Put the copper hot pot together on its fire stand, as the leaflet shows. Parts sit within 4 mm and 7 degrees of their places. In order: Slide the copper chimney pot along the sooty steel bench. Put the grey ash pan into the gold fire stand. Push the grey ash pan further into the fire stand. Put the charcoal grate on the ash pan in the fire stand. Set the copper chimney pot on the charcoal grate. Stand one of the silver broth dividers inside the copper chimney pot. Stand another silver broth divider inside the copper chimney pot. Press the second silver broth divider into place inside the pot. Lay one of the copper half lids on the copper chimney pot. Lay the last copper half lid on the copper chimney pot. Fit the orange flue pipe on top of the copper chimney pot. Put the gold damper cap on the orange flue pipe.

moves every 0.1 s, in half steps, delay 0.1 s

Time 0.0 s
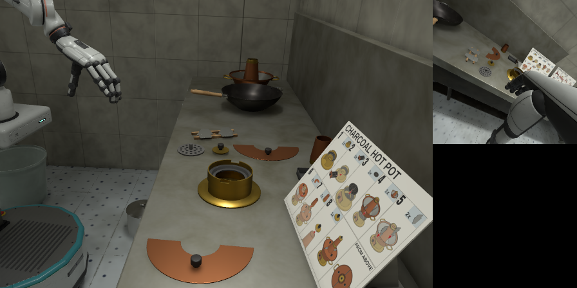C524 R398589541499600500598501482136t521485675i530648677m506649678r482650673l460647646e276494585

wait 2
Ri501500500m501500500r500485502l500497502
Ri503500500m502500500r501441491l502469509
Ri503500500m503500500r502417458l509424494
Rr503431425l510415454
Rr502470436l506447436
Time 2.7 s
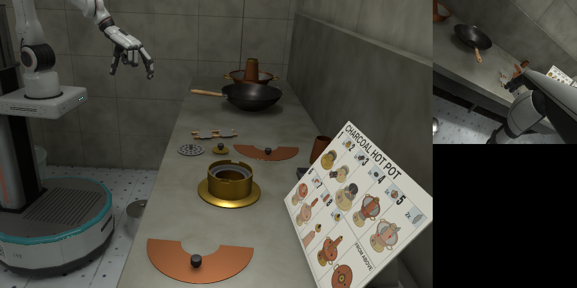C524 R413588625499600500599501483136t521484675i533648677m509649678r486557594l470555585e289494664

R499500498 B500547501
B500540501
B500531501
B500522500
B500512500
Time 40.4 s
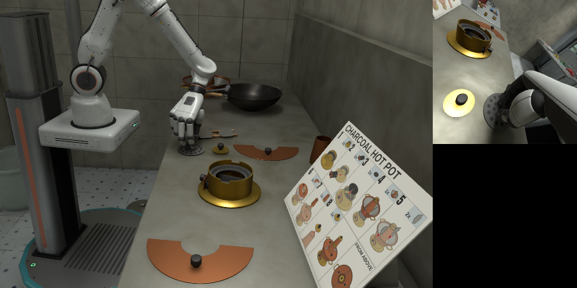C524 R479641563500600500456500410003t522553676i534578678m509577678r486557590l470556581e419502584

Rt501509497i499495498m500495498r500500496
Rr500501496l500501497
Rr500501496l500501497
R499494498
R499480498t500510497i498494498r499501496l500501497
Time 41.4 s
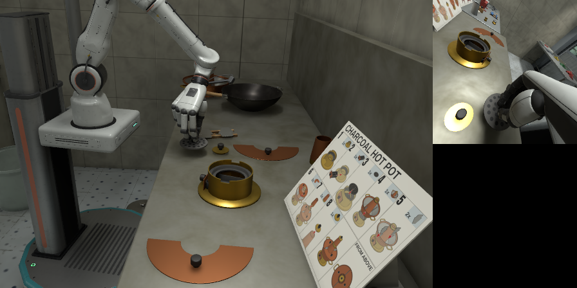C524 R483630555500600501457501410002t521554676i534577678m509577678r486560580l469559572e414499581

R544458405498494501500
R544464405498492499500
R544468405498492499500
R547470401496492499500
R550474400496492499500
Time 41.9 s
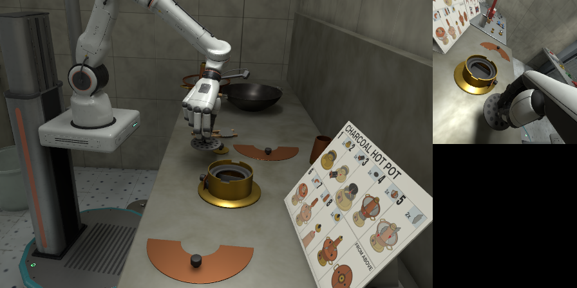C524 R495619529499600502463501407002t521554676i534577678m509577678r486561579l469559572e415500574

R547478401497492497500
R546482399497492497500
R547486403497492497500
R545494409
R540504418499496498500
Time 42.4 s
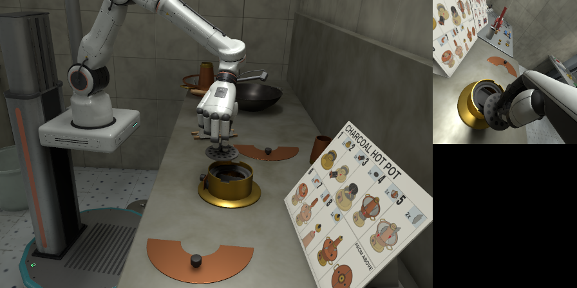C524 R508615502499600501470501405002t521554676i534577678m509577678r486561579l469559572e424505565

R527516441
R516522467496498499500
R507514490
hold
R498498501499500498500
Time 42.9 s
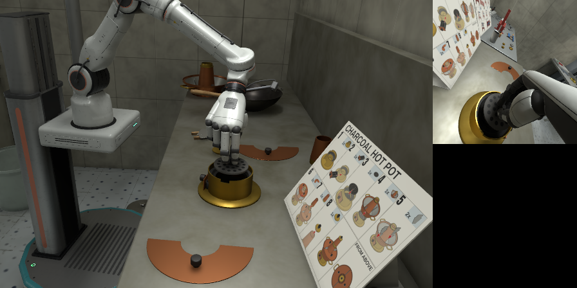C524 R514619491499600501472500404002t521554676i534577678m509577678r486561579l469559572e432511559

R498498501
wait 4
R499496502
hold
R498496501
hold
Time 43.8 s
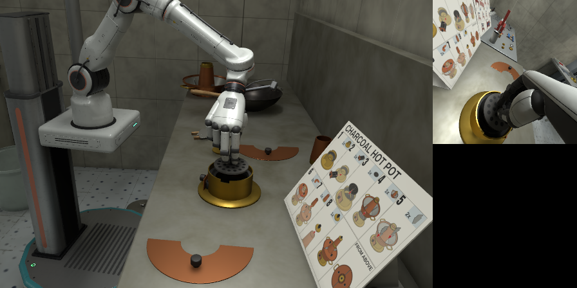C524 R514619491499600500472500404002t521554676i534577678m509577678r486561579l469559572e432511559

hold
R498506501496500499500
R497518503494500498500t500513496i498491497m499495498
R497524503
R498522501498500499500
R498522501
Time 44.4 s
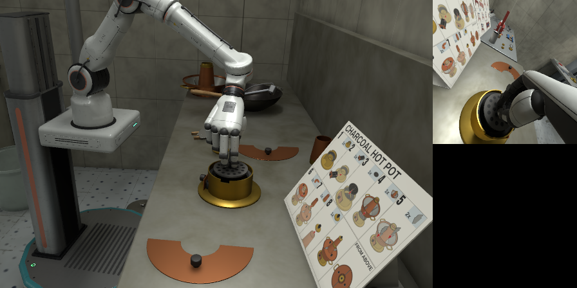C524 R514623491500600498472498404002t521554676i534577678m508577678r486561579l469559572e432511559

R498520501
R498514501
R498508499
hold
R498498501
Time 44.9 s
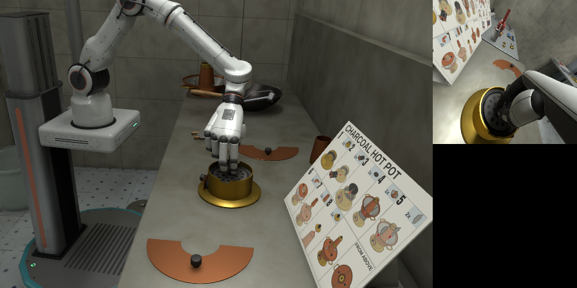C524 R514629491500600497472498404001t520554676i534577678m508577678r486561579l469559572e434513558

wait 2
R498500499t501510497i499494498m500496498
Rt500503499i500498499m500499499
Rt500499500i500501500m500501500
Rt500499500i499502500m500501500
Rt500498500i499502500m500502500
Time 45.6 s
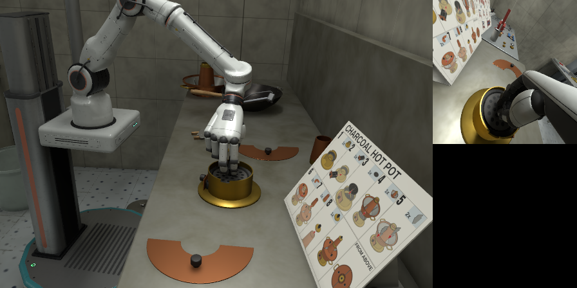C524 R514629491500600497472498404004t520553676i534578678m508578678r486561579l469559572e434513558

Rt500498500i500502500m500503500
Rt500494500i500507500m500508500r500499502l500499502
Rt501492500i500511500m500511500r500496504l500500504
Rt501495500i500508500m500508500r500497508l501497507
Ri500503500m501503500r500499506l501499504
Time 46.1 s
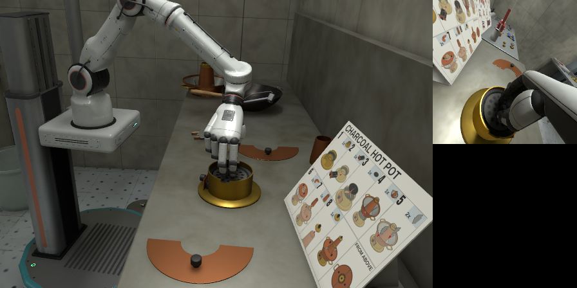C524 R514629491500600497472498404021t521545676i533588678m508588678r486558583l468559575e435513558

R499494502r500500504l501498506
R498480501r500500503l501498504
R498462501r500500503l501498504
R498446501r500500503l500500502
R499440510500498500500t500496500i500503500m500503500r500500503l500500502
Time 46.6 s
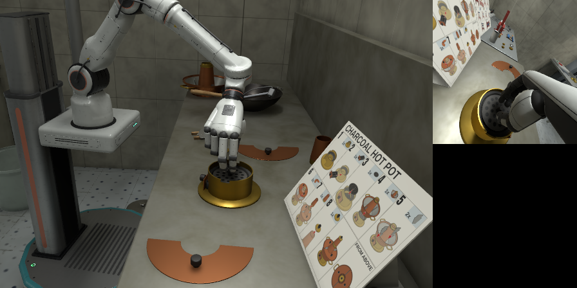C524 R513624491500600497472498404023t521545676i533589678m509589678r486557590l470555583e433512559

R495452546501490502500t500491500i500509500m500509500r500500503
R492466585503482505500t500486500i500514500m500514500
R488478605503476505500t500483500i500516500m500516500
R490482607505474506500t500482500i500517500m500517500
R490484607506474508500t500482500i500517500m500517500
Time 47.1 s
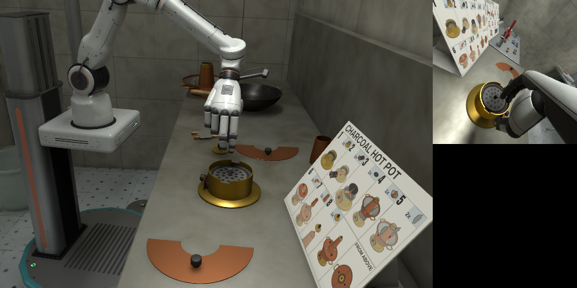C524 R512613510498600498486498401057t521528676i534606678m509606678r486557593l469555585e424505567

R489484611506472508500
R488486613504470507500
R489486609505470506500
R491486612507468506500
R489486611507468506500
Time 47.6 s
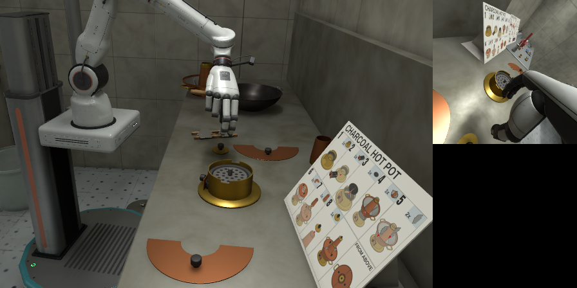C524 R510610540492600500513501401086t521513676i534620678m509620678r486557593l469555585e414499576

R489488611507466506500
R489490609507466506500
R491488612507466506500
R489488611507466506500
R489488609507464506500
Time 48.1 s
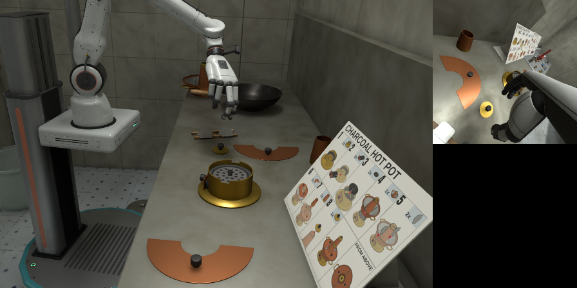C524 R507606570486599499543505410086t521513676i534620678m509620678r486557593l469555585e405497581

R489490609505464506500
R491488612505464506500
R490488614505464506500
R491488612505464506500
R489490611507464506500
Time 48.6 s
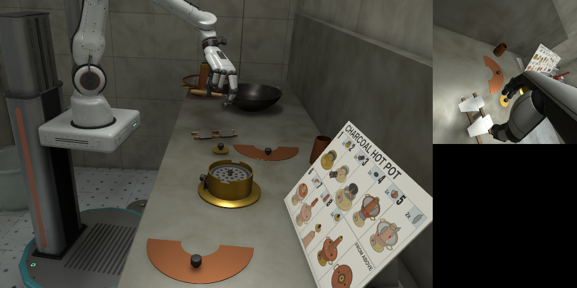C524 R504604600482598496570510429086t521513676i534620678m509620678r486557593l469555585e401496585

R489490611507466504500
R488490613505466504500
R489490609503466503500
R491490612505466504500
R489490609505468504500
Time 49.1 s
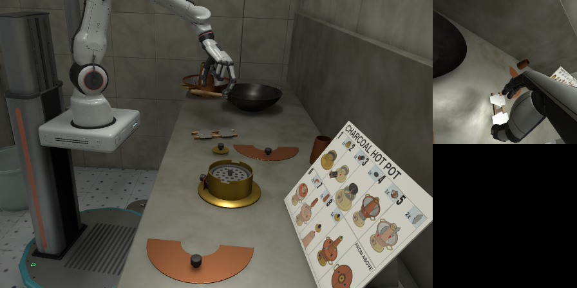C524 R501601630480598491588514455086t521513676i534620678m509620678r486557593l469555585e402497590

R489490611505468504500
R489490611506470502500
R489490611506470502500
R489490611504470499500
R489490609506472500500
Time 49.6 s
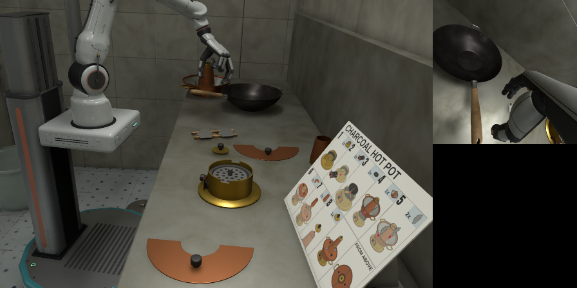C524 R499599660481597487597517483086t521513676i534620678m509620678r486557593l469555585e406500599

R489490611506474500500
R489490609506474500500
R487492611507474498500
R489492611507474498500
R489492609507476496500
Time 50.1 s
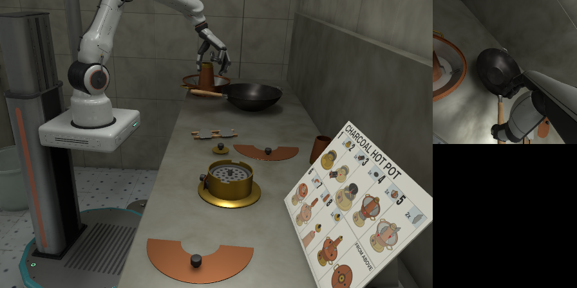C524 R496597690485598486598517509086t521513676i534620678m509620678r486557593l469555585e410505611

R489492609509478496500
R487492611509478496500
R490492607510480495500
R488492607510480495500
R487492609510480495500
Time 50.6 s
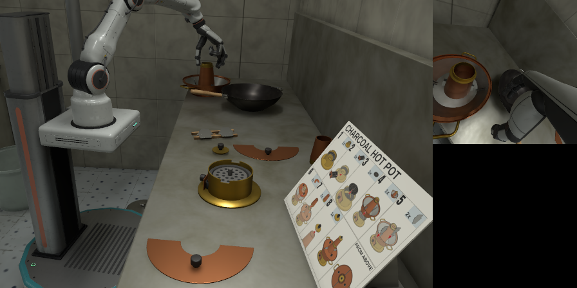C524 R493595720491599488595513530086t521513676i534620678m509620678r486557593l469555585e413514625

R489496609512482493500
R490496607514484494500
R491498597512486493500
R491500589512488493500
R493504567512492495500
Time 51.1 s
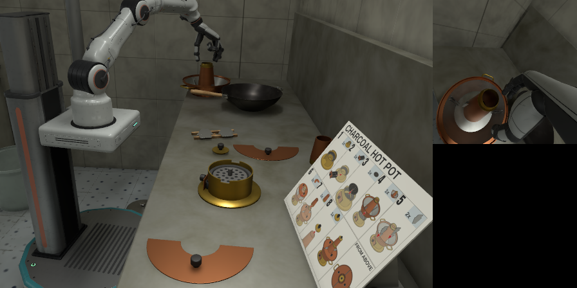C524 R490594749497600495589505545086t521513676i534620678m509620678r486557593l469555585e416528640

R495504544509496496500
R500502523
hold
R501500498502500499500
hold
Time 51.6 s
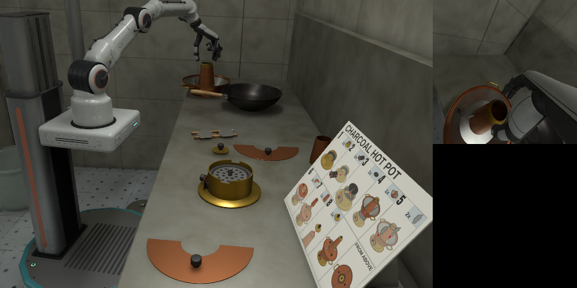C524 R490595758499600499588501548086t521513676i534620678m509620678r486557593l469555585e417537646

hold
hold
hold
R499498496
R500498494
hold
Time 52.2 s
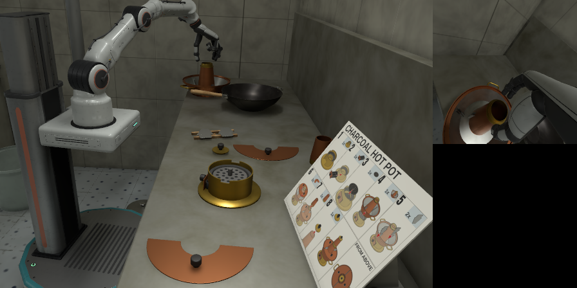C524 R490595758500600500588500548086t521513676i534620678m509620678r486557593l469555585e417536645

hold
hold
R501514498
R503530497
R503542497
R502540499
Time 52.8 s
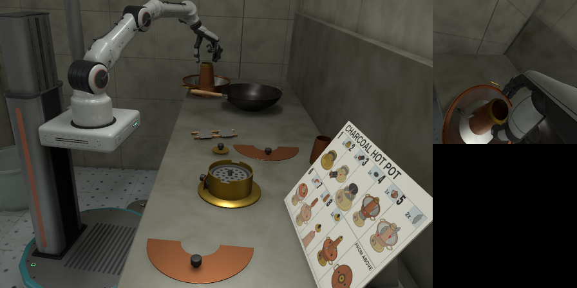C524 R490599758500600499588500548086t521513676i534620678m509620678r486557593l469555585e417535645

R501536498500500500500
R499530498
R499516498
hold
hold
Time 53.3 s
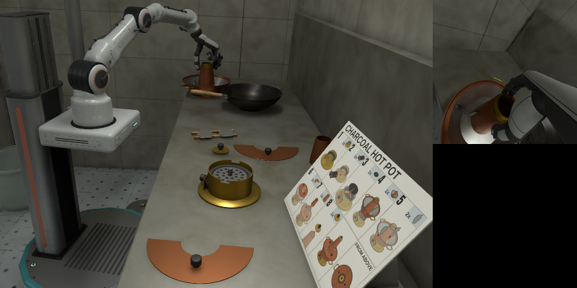C524 R491608758500600499588501548086t521513676i534620678m509620678r486557593l469555585e417536645

Rt500505500i500497500m500497500
R499498498t500507500i500495500m500495500
hold
Rt500505500i500495500m500495500
Rt500504500i500495500m500495500
Rt500499500i500495500m500495500
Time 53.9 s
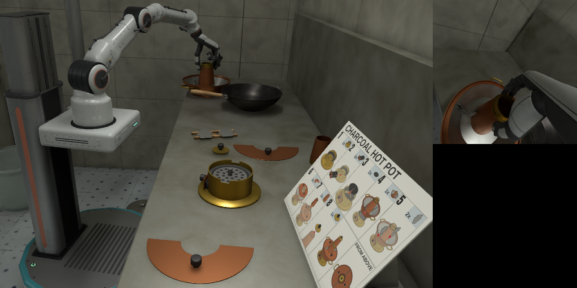C524 R491608758500600499588501548074t521519676i534615678m509615678r486557593l469555585e417536645

Rt500499500i500499500m499500500
Rt501514499i500494499m500494499r500500498l501501498
Rt502529496i499487498m500487497r500500496l501501496
Rt503539492i498481497m500482495r500500496
Rm499482495r500500496l501501496
R499498498t503539491i498479497m499480495r500500496l501501497
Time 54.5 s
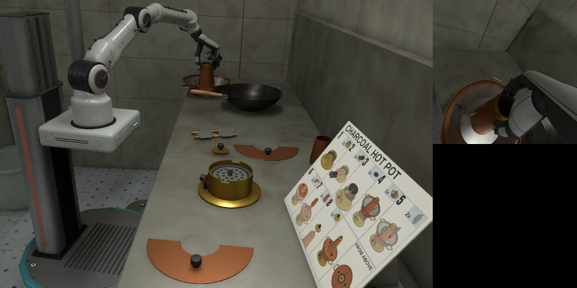C524 R491608758500600499588501548067t521522676i534611678m509611678r486557590l470556581e417536645

Rr500501496l501501497
Rr500501496l500501497
hold
R499496498r499501496l500501497
R499482498
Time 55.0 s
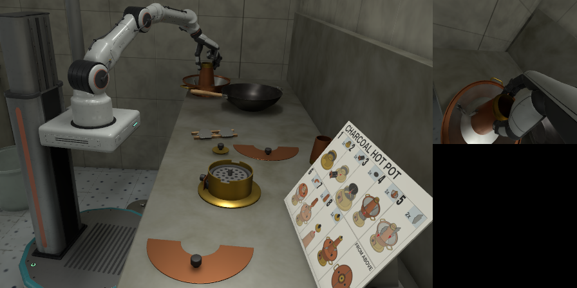C524 R491608758500600499588501548067t521523676i534611678m509611678r486558584l470558576e417536645

R497464495r499501497l500501497
R493432490500504500500
R489404480502508499500t502539491r500502498
R491384458502512499500
R496390436500516500500
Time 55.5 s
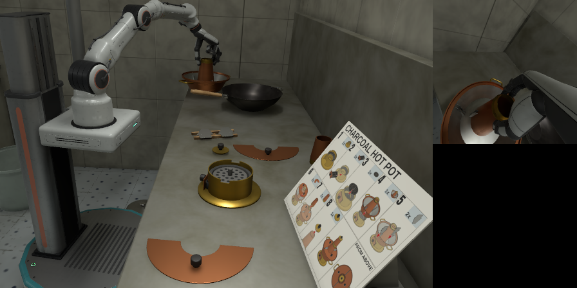C524 R490599756499600500589501545066t521522677i534610678m508610678r486559580l469559573e416533643

R502402420500520500500
R510422409498522499500
R513432404498522499500
R514436402498522499500
R515442398498524501500
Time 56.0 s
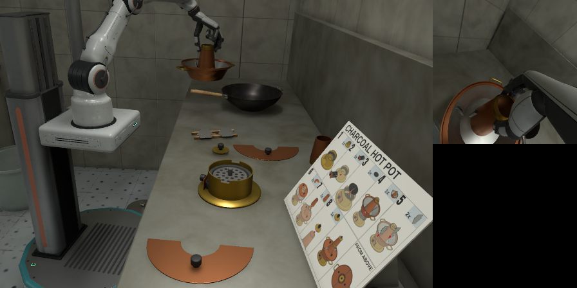C524 R491577735500600501596500528066t521522677i534610678m508610678r486560580l469559573e411516629

R517446397498524501500
R518450393498526499500
R517454392498528499500
R515458392498530499500
R517460392496530499500
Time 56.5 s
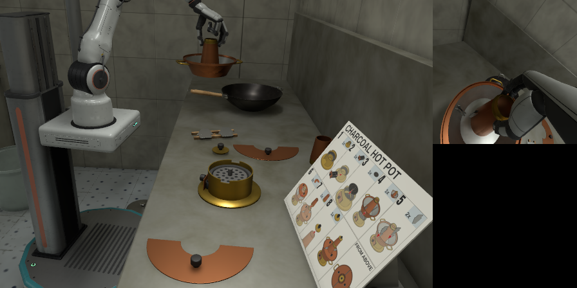C524 R496566708500600501600500505066t521522677i534610678m508610678r486560580l469559573e406504613

R517460392496530499500t504540491r499501499
R515464392498530501500
R515466390498532501500
R515468390498534499500
R514470387496534499500
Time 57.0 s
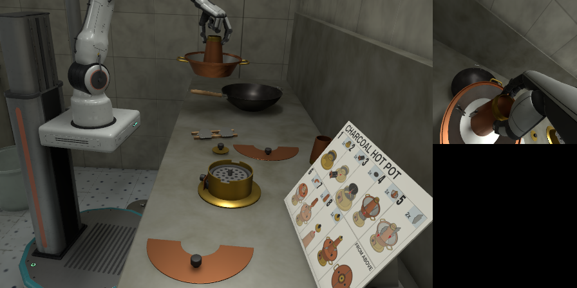C524 R500559679500600501597500476066t521523677i534610678m508610678r485561579l469559572e401499600

R511472389496534499500
R511472389496534501500
R511474389498534501500
R509476388498534499500
R508476386496536499500
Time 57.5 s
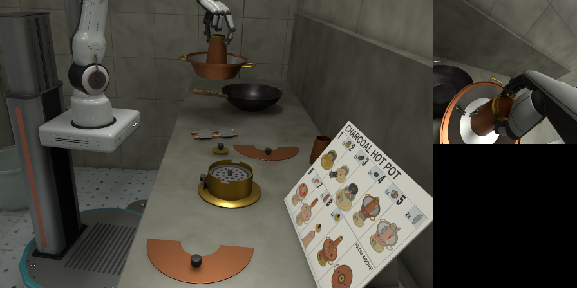C524 R503555649500600500585500447066t521523677i534610678m508610678r485561579l469559572e397496591

R508476388496534499500
R508480388498534501500
R508482388498536501500
R508482388496536499500
R506484387496536499500
